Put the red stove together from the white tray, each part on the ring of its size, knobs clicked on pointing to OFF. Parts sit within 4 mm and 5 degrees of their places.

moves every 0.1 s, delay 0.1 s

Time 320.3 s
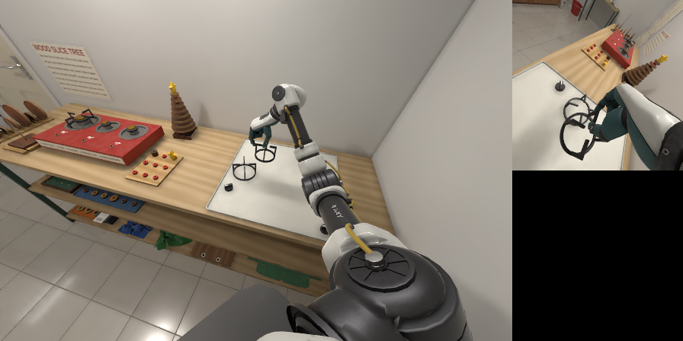C545 R509610395500600500401500516013t515527624i515566625m507545563r490541557l478541551e549596326 E464541

R466496521501514499500
R474497515501509499500
R486498507501505500500
hold
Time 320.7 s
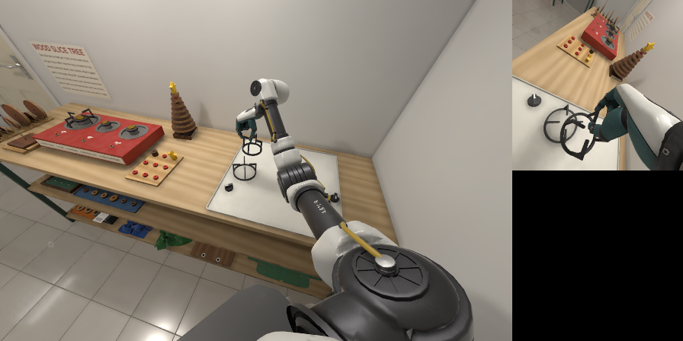C545 R496608404500600499407500537013t515527624i515566625m507545563r490542556l478542551e533593328 E464541

hold
hold
hold
hold
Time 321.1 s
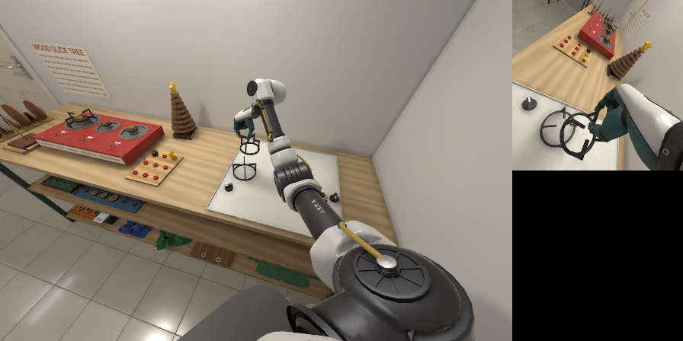C545 R493608405500600500408500540013t515527624i515566625m507545563r490542556l478542551e532593328 E464541

B503502500
B507504501
B511506502
R497498500 B514508502
